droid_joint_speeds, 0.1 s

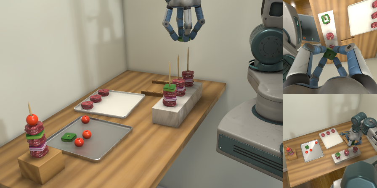R joints 47 -79 -12 105 -3 87 72, 401 24 267, 0 0 -100, 79 -61 0, 36, tips 0 -28 157, 27 0 157, 0 28 157, -27 0 158. Torso joints 510. Base. Camera -252 828 507, 68 -62 -40, -69 -72 -5

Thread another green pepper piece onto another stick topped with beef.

[-0.01, -0.01, 0.01, 0.00, 0.06, 0.00, -0.03, 0.87, 0.000, 0.000, 0.000, 0.000, 0.000, 0.000, 0.000, 0.000, 0.000, 0.000, 0.000, 0.000, 0.000, 0.000, 0.000, 0.00]
